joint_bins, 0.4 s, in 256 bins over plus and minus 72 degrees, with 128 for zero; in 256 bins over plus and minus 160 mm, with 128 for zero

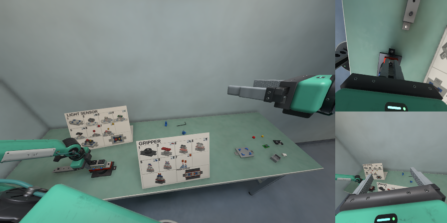R joints 69 38 -21 142 -108 86 45, 436 -102 1507, 64 70 -32, 71 -69 -11, 110. L joints 24 95 -71 110 -105 43 135, 316 578 937, 1 0 -100, 92 39 1, 13. Torso joints 837. Base. Head 15 40. Camera 136 24 1638, 74 20 -64, 26 -96 0

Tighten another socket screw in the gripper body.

128 128 128 128 128 128 128 255 128 128 128 128 127 127 164 31 128 128 128 128 128 128
